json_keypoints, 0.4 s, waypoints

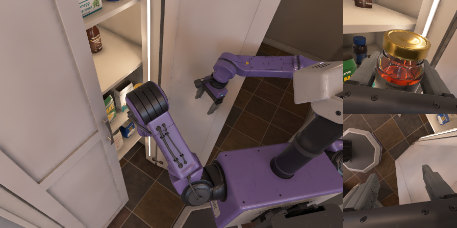R 411 105 1121, 4 18 -98, 93 36 10, 80. L 564 363 1048, 99 6 -12, 6 -100 0, 72. Camera -142 406 1800, 60 -17 -78, -19 -98 8
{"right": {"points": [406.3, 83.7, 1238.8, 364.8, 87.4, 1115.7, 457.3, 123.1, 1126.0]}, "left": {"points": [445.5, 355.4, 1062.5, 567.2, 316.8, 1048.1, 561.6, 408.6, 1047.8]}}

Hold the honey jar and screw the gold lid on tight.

{"right": {"points": [432.8, 152.2, 1195.7, 396.2, 121.9, 1075.6, 469.8, 183.0, 1075.9]}, "left": {"points": [380.4, 300.0, 993.9, 480.8, 227.0, 979.4, 504.2, 292.5, 979.1]}}
